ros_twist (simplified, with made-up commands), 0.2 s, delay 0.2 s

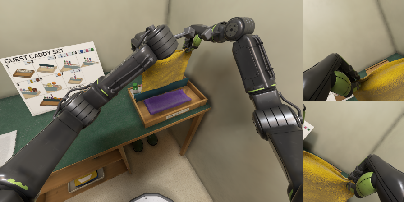R 686 -155 309, 34 30 -89, 80 41 44, 2, tips 15 30 124, 21 48 125, 4 46 125, -12 47 121, -28 49 109. L 610 16 316, 44 7 -90, -80 -42 -42, 2, tips 16 -29 124, 23 -45 124, 4 -47 126, -13 -47 122, -28 -49 109. Base. Head 0 48. Camera 103 -2 600, 67 0 -75, 0 -100 0

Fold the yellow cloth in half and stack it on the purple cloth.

right_twist: {linear: {x: 0.026, y: -0.001, z: -0.076}, angular: {x: -0.08, y: 0.11, z: 0.00}}
right_gripper: {position: 0.000}
right_thumb: {thumb_x: 0.000, thumb_y: 0.000, thumb_z: 0.000}
right_index: {index_x: 0.000, index_y: 0.000, index_z: 0.000}
right_middle: {middle_x: 0.000, middle_y: 0.000, middle_z: 0.000}
right_ring: {ring_x: 0.000, ring_y: 0.000, ring_z: 0.000}
right_little: {little_x: 0.000, little_y: 0.000, little_z: 0.000}
left_twist: {linear: {x: 0.026, y: -0.001, z: -0.084}, angular: {x: -0.03, y: 0.12, z: 0.00}}
left_gripper: {position: 0.000}
left_thumb: {thumb_x: 0.000, thumb_y: 0.000, thumb_z: 0.000}
left_index: {index_x: 0.000, index_y: 0.000, index_z: 0.000}
left_middle: {middle_x: 0.000, middle_y: 0.000, middle_z: 0.000}
left_ring: {ring_x: 0.000, ring_y: 0.000, ring_z: 0.000}
left_little: {little_x: 0.000, little_y: 0.000, little_z: 0.000}
cmd_vel: {linear: {x: 0.000, y: 0.000}, angular: {z: 0.00}}
head: {pan: 0.00, tilt: 0.00}
